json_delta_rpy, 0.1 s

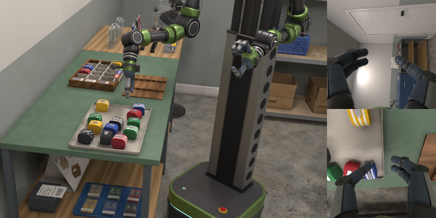R 543 -226 90, -1 -2 -100, -79 -61 2, 42, tips 0 -30 145, 12 29 147, -12 29 146. L 441 221 349, 99 -6 16, 17 11 -98, 55, tips 0 37 135, 12 -35 135, -12 -36 136. Base. Camera 1756 951 845, -70 -56 -44, -65 76 7

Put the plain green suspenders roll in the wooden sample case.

{"right": {"position": {"x": 18.6, "y": 24.5, "z": -1.0}, "rotation": {"roll": 0.1, "pitch": 0.2, "yaw": 0.3}, "grip": 0.34}}
